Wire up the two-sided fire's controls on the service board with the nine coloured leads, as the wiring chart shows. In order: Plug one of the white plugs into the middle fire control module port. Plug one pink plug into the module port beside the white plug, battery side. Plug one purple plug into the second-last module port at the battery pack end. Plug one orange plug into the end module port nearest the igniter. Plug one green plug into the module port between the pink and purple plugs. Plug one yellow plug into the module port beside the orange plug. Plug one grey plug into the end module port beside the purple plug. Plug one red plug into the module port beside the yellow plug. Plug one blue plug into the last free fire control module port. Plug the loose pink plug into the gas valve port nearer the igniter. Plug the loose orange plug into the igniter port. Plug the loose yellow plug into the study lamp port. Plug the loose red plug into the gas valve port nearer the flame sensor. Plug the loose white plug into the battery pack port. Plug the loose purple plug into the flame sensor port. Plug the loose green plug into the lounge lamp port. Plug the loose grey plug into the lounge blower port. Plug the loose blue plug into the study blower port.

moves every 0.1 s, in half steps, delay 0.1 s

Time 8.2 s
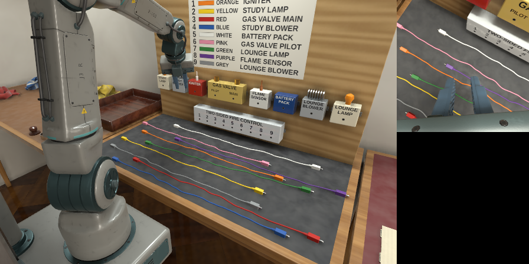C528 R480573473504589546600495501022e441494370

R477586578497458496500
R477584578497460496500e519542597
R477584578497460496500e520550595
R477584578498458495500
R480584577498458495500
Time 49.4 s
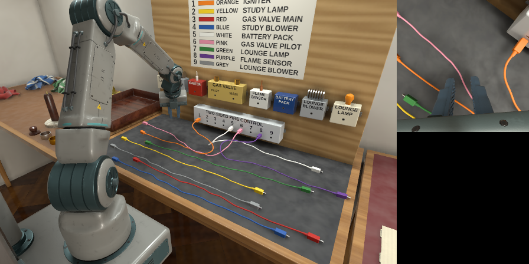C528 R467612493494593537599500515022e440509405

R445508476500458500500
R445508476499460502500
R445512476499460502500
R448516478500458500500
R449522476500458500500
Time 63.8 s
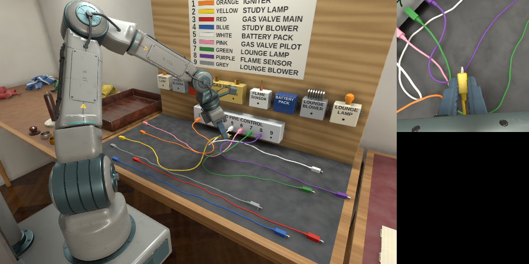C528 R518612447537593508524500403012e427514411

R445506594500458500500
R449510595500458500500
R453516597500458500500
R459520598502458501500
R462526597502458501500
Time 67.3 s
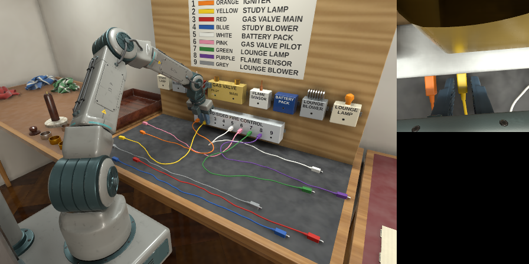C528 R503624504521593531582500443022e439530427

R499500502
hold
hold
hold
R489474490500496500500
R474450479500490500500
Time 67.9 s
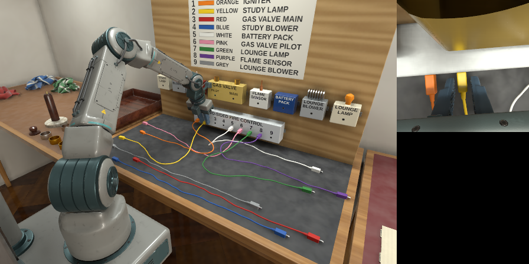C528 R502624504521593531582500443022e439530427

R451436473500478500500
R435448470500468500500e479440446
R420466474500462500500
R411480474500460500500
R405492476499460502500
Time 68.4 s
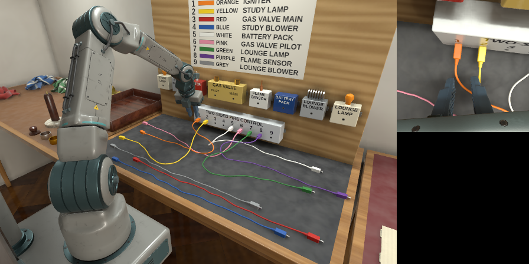C528 R487612497514592535593500464022e434517415

R405498476499460502500
R405500476500460500500
R405502478500460500500
R405502478497460501500
R405504478497460501500
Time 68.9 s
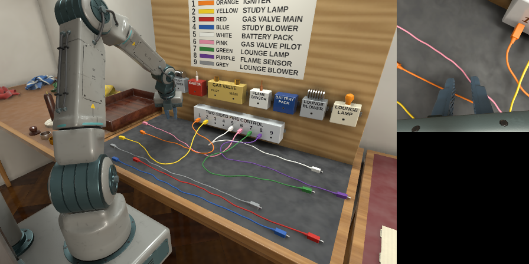C528 R463612491501593538600500498022e433508404

R405504478500460500500
R405506478500458500500e490486478
R407506477500458500500e489490482
R405508478499460502500
R407512477499460502500
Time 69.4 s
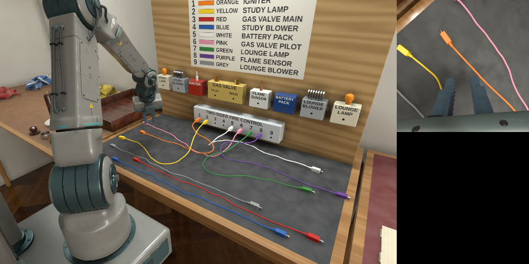C528 R440613485488593536594499533022e431504397

R407516477499460502500
R409520477500460500500
R409522477500460500500
R411530478500460500500
R414538480499460502500
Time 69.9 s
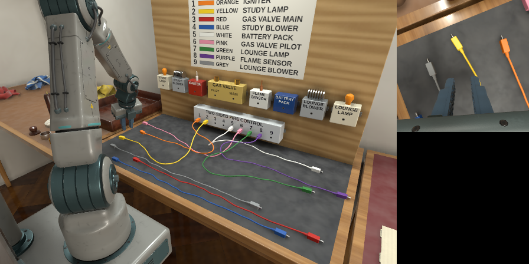C528 R416618479477593529577500564022e429504396

R424546482499462502500
R438544487499468502500
R462530491500480500500
hold
R499500497
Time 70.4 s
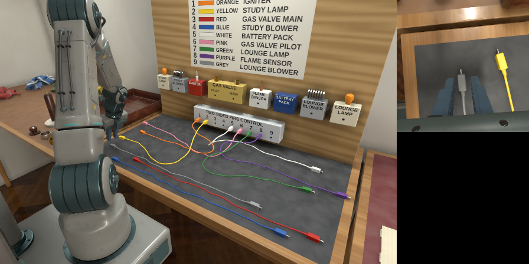C528 R401627475470593522558500581022e428508403

hold
hold
R501522498e499510513
R503542495e503518526
R503548495500498500500e506520529
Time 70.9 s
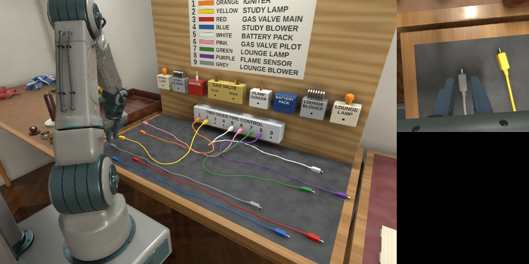C528 R401630474470593522558500581022e427508404

R504534497
R501522498
R500518500
hold
hold
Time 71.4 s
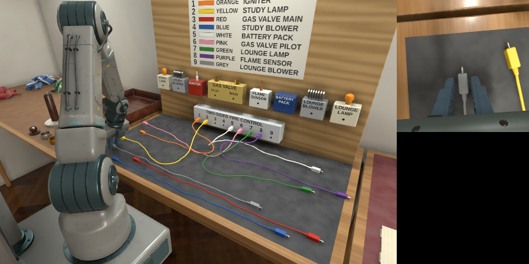C528 R401637474469593522557500582022e429512409

hold
R502506501500500500478
hold
hold
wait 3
R518480500500506500500
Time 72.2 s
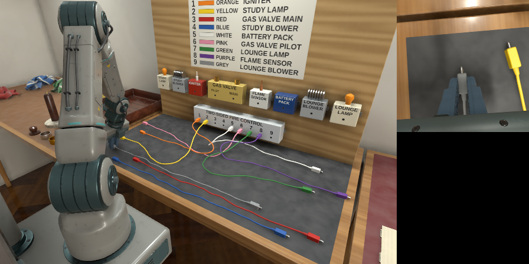C528 R401637474469593522557500582012e429512409

R537456495500512500500
R561432491500520500500
R581430487501526498500
R598436488500532500500
R607446488498534499500
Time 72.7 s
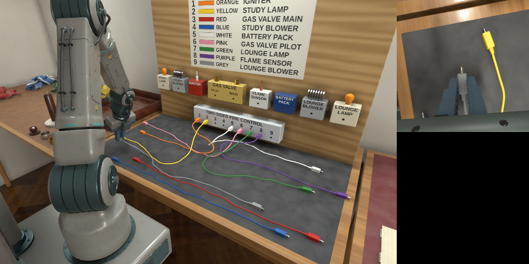C528 R412626473472593526567500574012e432505399

R613456489498534499500
R615464485498534499500
R619472482500534500500e518488471
R619478482500534500500
R617486482500534500500
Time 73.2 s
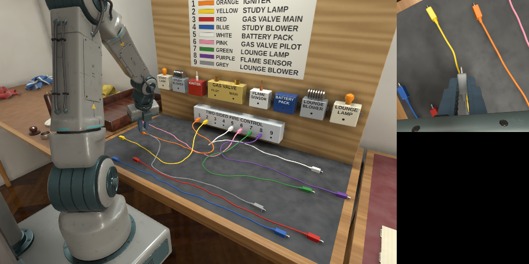C528 R441615470480593532586500551012e437500389

R620488479501534498500
R621492477501534498500
R621494477498534499500
R620498479498534499500
R621498477500534500500
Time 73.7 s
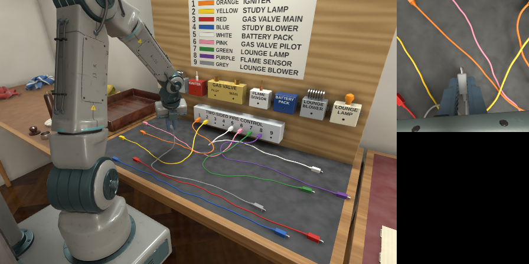C528 R471612465491593537597500524012e444499386

R620500474501534498500e526510516
R620500474500534500500
R617504477500532500500
R621504477500534500500
R621508477501534498500
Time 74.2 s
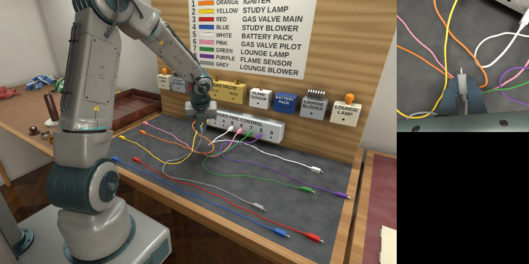C528 R501612459501593537600501495012e451502390

R620510479501534498500
R619514481500534500500e541534539
R620516483500534500500
R619522485498534499500
R616528483499534497500
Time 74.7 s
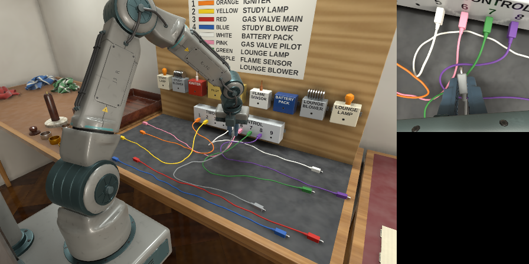C528 R532615454512593535594501466012e462509399

R606532490501532498500
R592532501501528498500
R575530510500518500500
R558528514500508500500
R533516509
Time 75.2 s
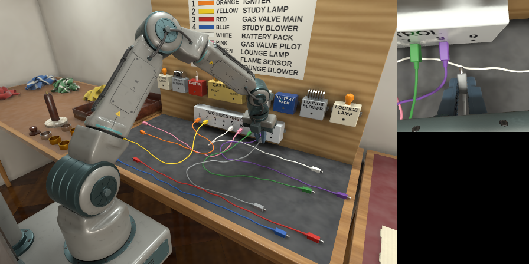C528 R557622454521593531583500444012e475522408

R512506503
R499498502501500498500
hold
hold
R511498510
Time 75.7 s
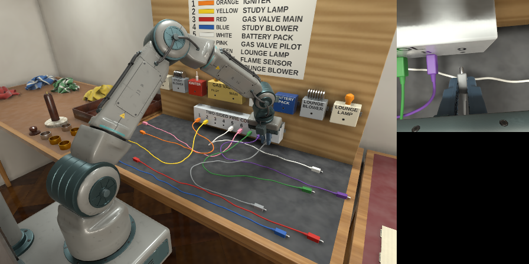C528 R561624455521593531582500443012e478526410

R520498518
R521500521
R514500518
R512498517
R513500519
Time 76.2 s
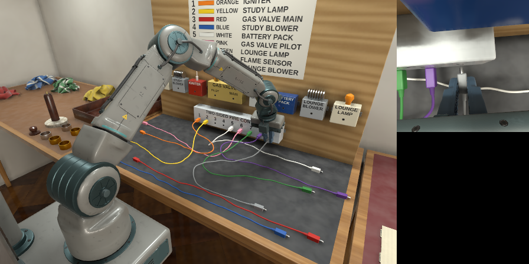C528 R565624459521593531582500443012e480529412

R517500525e506522516
R520500529
R517500525
hold
R515500520
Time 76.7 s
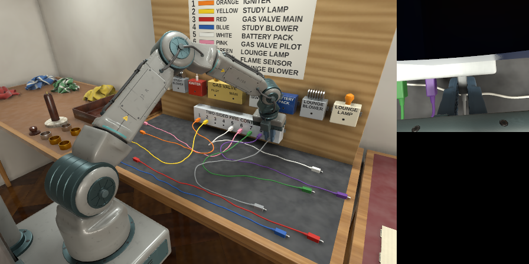C528 R566624461520594529582501443012e481533414

hold
hold
R507500510
R500500500
R497500496
hold
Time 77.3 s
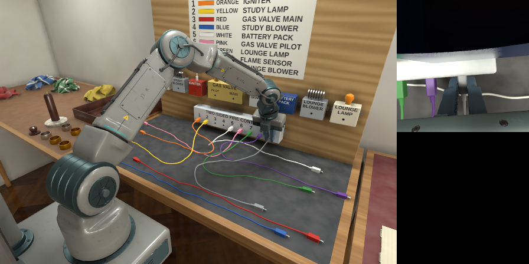C528 R566624461521593530582500443012e481532414

hold
R498498499500500500510
hold
hold
hold
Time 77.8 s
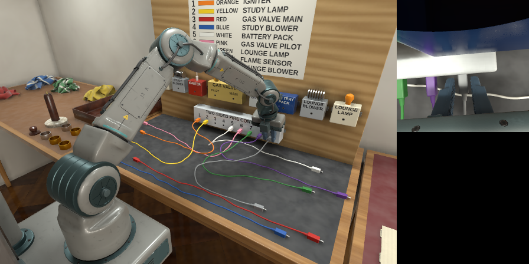C528 R566624461522593531582500443022e480531413

hold
hold
hold
R493474486500504500500
R488450468500508500500
R486438445500520500500
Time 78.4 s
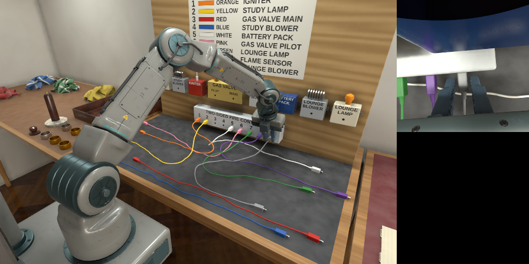C528 R566623460522593530581500442022e480530412

R489450429500532500500
R495466416500540500500
R497478406500540500500e469470486
R502490402499540502500
R502498402499540502500
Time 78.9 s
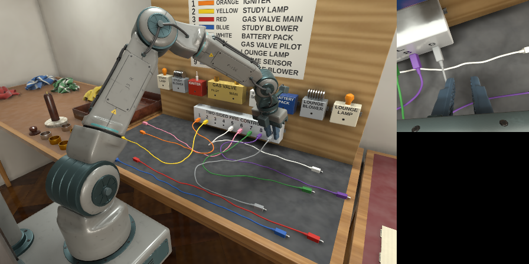C528 R564612441529592524563500423022e471518407

R504500401500542500500
R503502400498540499500
R502504402498540499500
R502504402500540500500
R504506402500540500500e499502502
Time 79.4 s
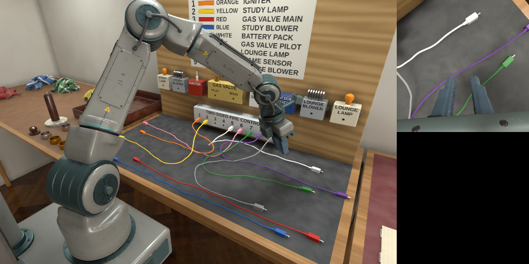C528 R565612416536593512533500406022e468514403

R504504401500540500500
R504508402497540501500
R503508400498540499500
R502512402500540500500
R501514403500540500500
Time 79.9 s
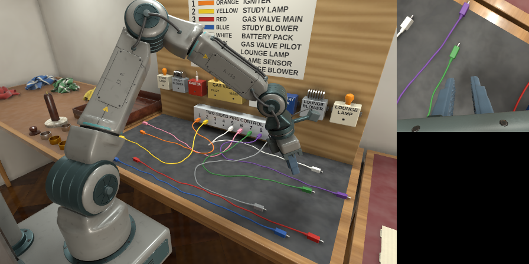C528 R566613391538593499498500400022e469515403

R503520404499540502500
R503526404498540499500
R502532406500540500500e541532510
R502538410500540500500e546536510
R503544422500538500500
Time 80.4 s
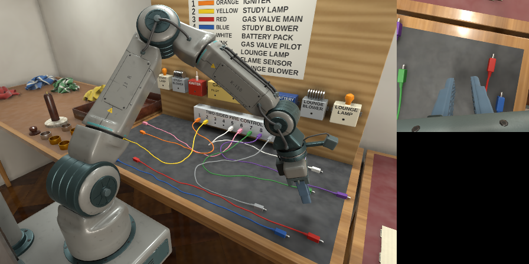C528 R567619367535593487464500407022e477519404

R503546437498532499500
R501530461498520499500
hold
hold
hold
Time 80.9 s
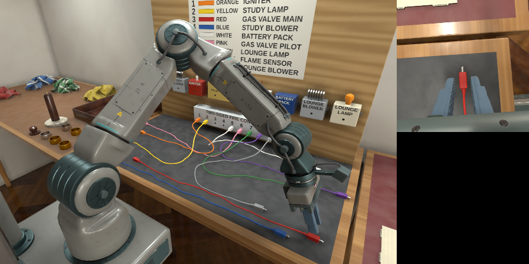C528 R567627354531593479444500417022e486526405

hold
R503522499500502500500
R504544500500504500500
R504548500
R502534501
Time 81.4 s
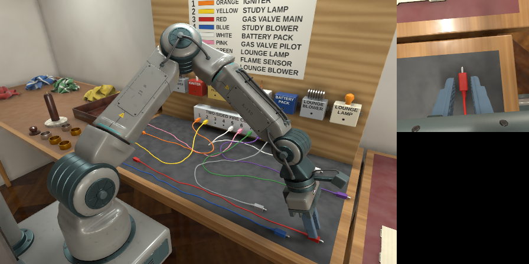C528 R568633354531593478442500418022e488528405

R498522499
R500518500
hold
hold
hold
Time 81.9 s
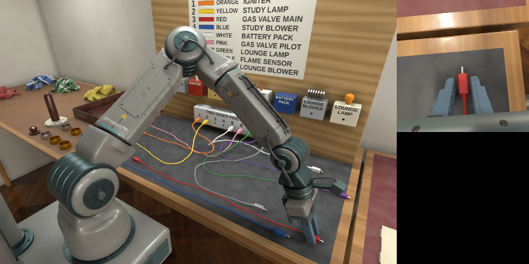C528 R568637354531592478442500418022e491530404

R500506500499500502478
hold
hold
hold
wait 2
R492482512500496500500
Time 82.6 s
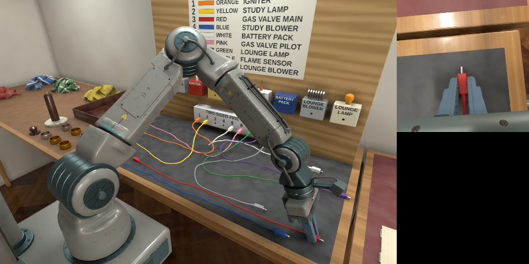C528 R568637354531593478442500418012e491530404

R486458526500490500500
R477434549500480500500e437458513
R469432567499474502500
R466436583500468500500
R464444591500466500500
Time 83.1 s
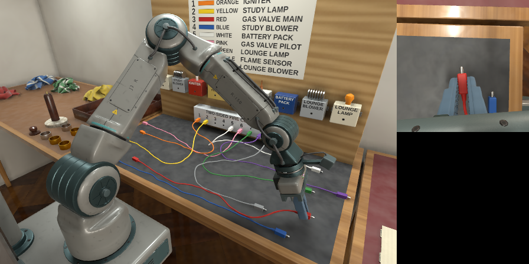C528 R563624365534593483455500411012e480523406

R462454595500466500500
R460464600499466502500
R456472603502466501500e428476502
R456478605502466501500e433480502
R454484604500466500500
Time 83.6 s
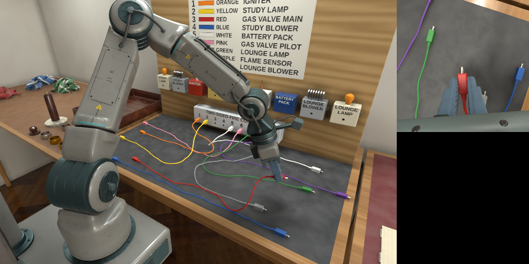C528 R552614389537593494484500401012e460513406

R454488604500466500500
R452490603500466500500
R449494604500466500500
R448496606500466500500
R447498603502466501500
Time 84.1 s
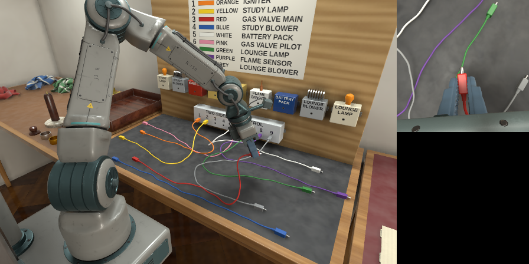C528 R539612416538593505513500401012e446510405

R448500602502466501500e468500503
R448502602500466500500
R448504606500466500500
R449504604500466500500
R450506603502466501500
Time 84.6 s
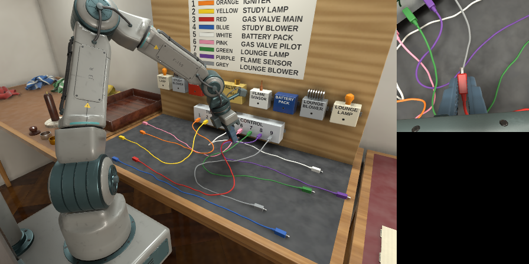C528 R526612442535593515542500409012e437510406

R449510604502466501500
R453514606500466500500
R456516605499466502500e496526531
R460522605500466500500
R463526604502466501500
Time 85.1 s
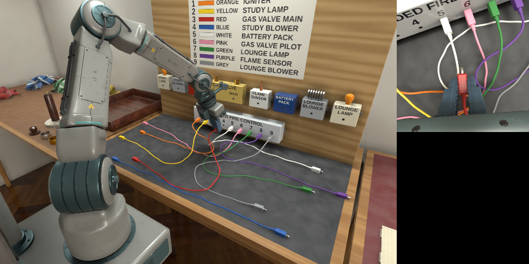C528 R514615468528593524567500425012e435514411

R470530597502468501500
R477532587502474501500
R487532571500482500500
R492528556500490500500
R499518530
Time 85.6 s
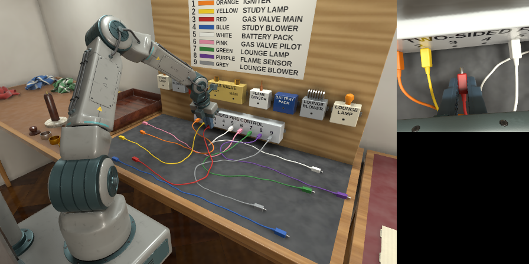C528 R507623490522593530581500442012e438523420

R499508511
hold
hold
hold
R511498510
R520498518
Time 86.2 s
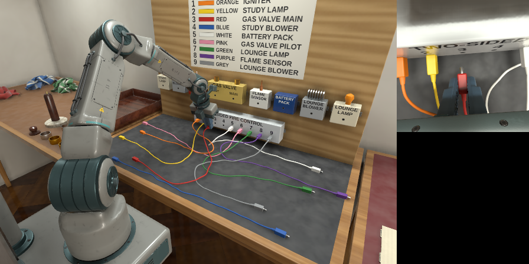C528 R507625493521593530582500443012e439525423

R521500521
R517500517
R512498517
R515500520e505518513
R518500524e507520514
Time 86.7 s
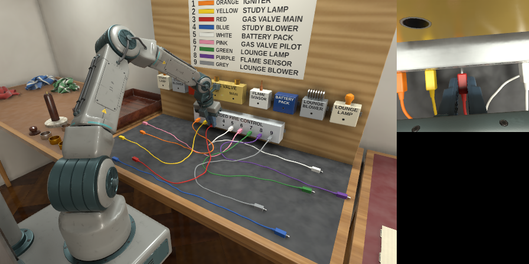C528 R511624497521593530582500443012e442529426

R520500527e509520513
R518500524
hold
hold
R507500510
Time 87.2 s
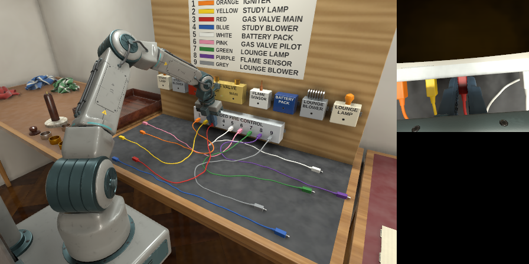C528 R512624498520594528582500442012e443532428

R498500499
R496500498
hold
hold
hold
hold
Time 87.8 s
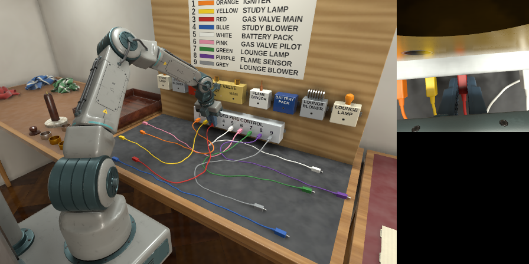C528 R512624498522593530582500443012e442530427

R499498497
R497498496
hold
hold
R497498496500500500510
hold
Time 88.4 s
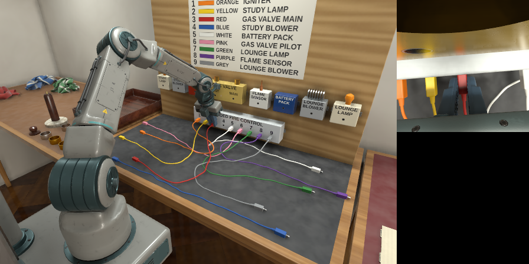C528 R512624498522593531582500443012e442530426

hold
hold
hold
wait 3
R502500501
hold
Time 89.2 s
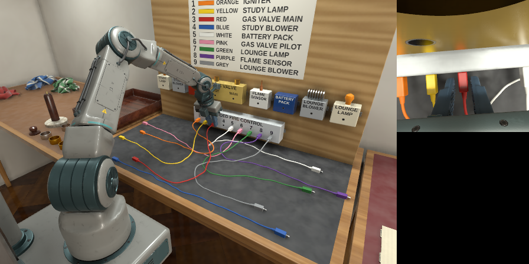C528 R511624498522593531582500443022e442530426

hold
hold
R497474483500502500500
R495448463500508500500
R502436430500520500500
R513448407500530500500
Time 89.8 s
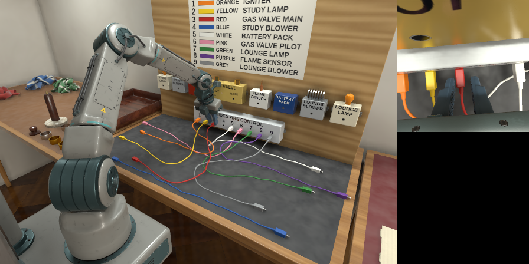C528 R511619495522593530581500441022e440526423

R524468392500536500500e472458461
R532480385500538500500e478466466
R533492381500538500500e488472470
R533498381499538502500e493476472
R533500381500536500500e496480476
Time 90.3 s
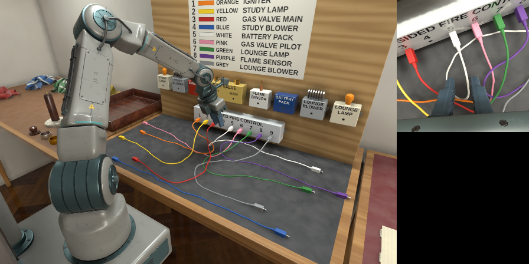C528 R517611468530593523560500420022e435515413

R533502381498536499500e499484479
R532502380498538499500
R532502380498538499500
R531504382500536500500
R532504380500536500500
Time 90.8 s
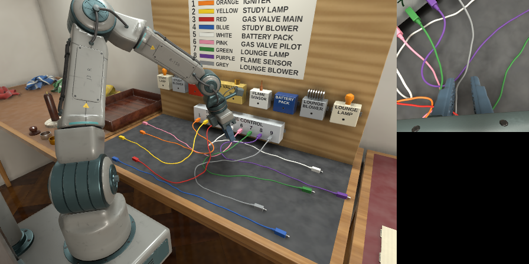C528 R526612438536593512531500405022e435511407

R532506380499538502500
R531506382497538501500e519502502
R531508382498538499500e524504505
R531510382498536499500e532504502
R531514382500536500500e544504501
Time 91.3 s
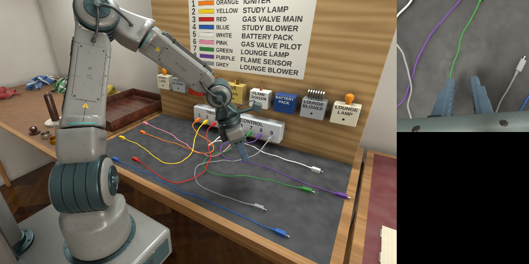C528 R534613409537593500499500400022e440509405

R531516382500538500500
R530520384500538500500
R531524386500536500500
R530532388500536500500
R528538392498536499500
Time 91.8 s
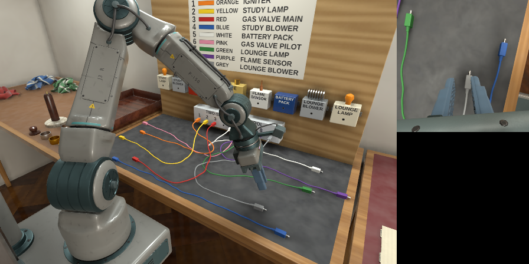C528 R542618379535593489468501405022e454511404

R525540408498532499500
R521538426500526500500
R511526457500516500500
hold
hold
